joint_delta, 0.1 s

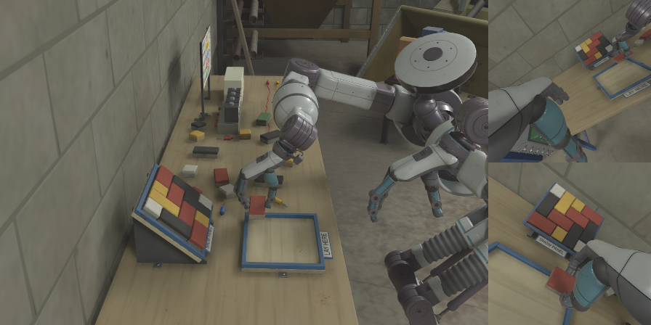R joints 142 5 -95 94 68 -88 95, 731 235 92, 0 -1 -100, 100 -8 0, 43, tips 22 25 153, 30 87 155, 6 88 155. L joints -34 73 118 114 99 -98 9, 414 624 290, 0 0 -100, -100 0 0, 119, tips 21 14 152, 30 -130 154, 6 -130 154. Torso joints 272. Base. Camera 791 1681 914, -1 -90 -43, -100 1 0

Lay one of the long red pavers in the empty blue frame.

R498491499492495516492485t502522496i500485497m500493499 L501500501500501499500500 B500500500
